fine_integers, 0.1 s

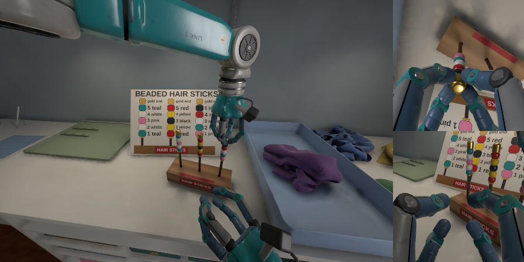R 322 -30 145, 85 52 0, 37 -61 -70, 29, tips 0 -21 123, 22 0 124, 0 21 123, -22 0 124. L 473 -81 196, -2 -1 -100, -86 51 1, 12, tips 0 13 122, 13 0 122, 0 -12 122, -12 0 122. Base. Head 0 30. Camera 166 0 399, 87 0 -50, 0 -100 0
32157,-2993,14510,-17516,2019,-13839,2923,0,-2128,12289,2181,0,12350,0,2135,12282,-2159,0,12351,47292,-8146,19637,15368,-27112,23,1170,0,1284,12218,1333,0,12158,0,-1226,12213,-1204,0,12207,0,0,0,2,5235

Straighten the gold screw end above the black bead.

32172,-2974,14505,-17519,2018,-13839,2955,0,-2103,12247,2170,0,12354,0,2166,12293,-2148,0,12355,47474,-7892,19608,15093,-26620,156,0,0,906,12038,730,0,11957,0,-527,11915,-629,0,11940,7,0,0,8,5235
